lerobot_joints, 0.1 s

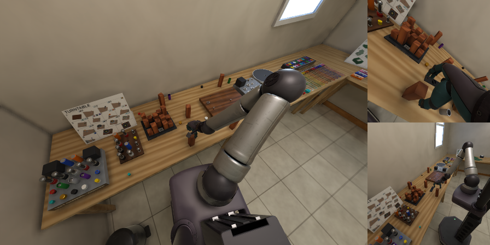R joints 51 49 39 133 6 -22 -52, 428 -20 181, 0 0 -100, 96 28 0, 67, tips 15 6 125, 24 88 126, 6 88 126, -10 40 66, -21 39 60. Torso joints 850. Base. Camera 12 136 925, 56 -13 -82, -23 -97 0
{"j1.pos": 50.9, "j2.pos": 48.9, "j3.pos": 38.8, "j4.pos": 132.5, "j5.pos": 5.9, "j6.pos": -22.0, "j7.pos": -52.5, "grip.pos": 70, "thumb_x.pos": 14.6, "thumb_y.pos": 5.6, "thumb_z.pos": 124.5, "index_x.pos": 23.8, "index_y.pos": 87.8, "index_z.pos": 125.6, "middle_x.pos": 6.5, "middle_y.pos": 87.7, "middle_z.pos": 125.6, "ring_x.pos": -9.9, "ring_y.pos": 39.8, "ring_z.pos": 65.7, "little_x.pos": -21.5, "little_y.pos": 38.8, "little_z.pos": 59.6, "t1.pos": 849.7, "forward.pos": 0.0, "left.pos": 0.0, "turn_left.pos": 0.0}

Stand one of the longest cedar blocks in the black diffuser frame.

{"j1.pos": 50.1, "j2.pos": 53.2, "j3.pos": 37.1, "j4.pos": 131.3, "j5.pos": 4.1, "j6.pos": -24.6, "j7.pos": -53.4, "grip.pos": 61, "thumb_x.pos": 14.6, "thumb_y.pos": 9.5, "thumb_z.pos": 124.5, "index_x.pos": 23.8, "index_y.pos": 83.9, "index_z.pos": 125.6, "middle_x.pos": 6.5, "middle_y.pos": 82.9, "middle_z.pos": 125.6, "ring_x.pos": -10.0, "ring_y.pos": 40.7, "ring_z.pos": 65.1, "little_x.pos": -21.3, "little_y.pos": 38.7, "little_z.pos": 59.7, "t1.pos": 849.7, "forward.pos": 0.0, "left.pos": 0.1, "turn_left.pos": 0.0}
